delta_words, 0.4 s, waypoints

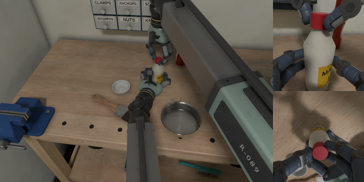R 64 504 640, 0 100 0, 72 0 -69, 20, tips 0 -18 145, 12 18 146, -12 19 146. L 64 577 634, 31 19 93, 95 0 -32, 42, tips 0 30 145, 12 -29 146, -12 -29 146. Camera 643, -3 73 68, 100 4 0

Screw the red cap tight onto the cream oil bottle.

R right 0 tipaway 0 open 9t500495500i500504500m500504500 L right 0 close 14t500474491i500521494m500523493
